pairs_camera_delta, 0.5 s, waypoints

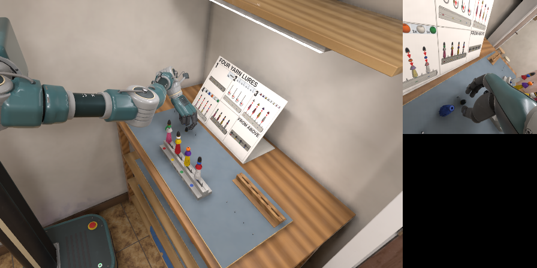R -64 -45 1103, -10 75 66, 81 45 -39, 28, tips 15 25 124, 23 69 125, 6 68 125, -10 40 66, -22 39 59. Camera 750, 10 -75 -66

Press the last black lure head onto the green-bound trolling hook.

position x=-2 y=+19 z=+15 grip=-16 thumb thumb_x=+0 thumb_y=+8 thumb_z=+0 index index_x=+0 index_y=-8 index_z=+0 middle middle_x=+0 middle_y=-10 middle_z=+0 ring ring_x=+0 ring_y=+0 ring_z=+0 little little_x=+0 little_y=+0 little_z=+0
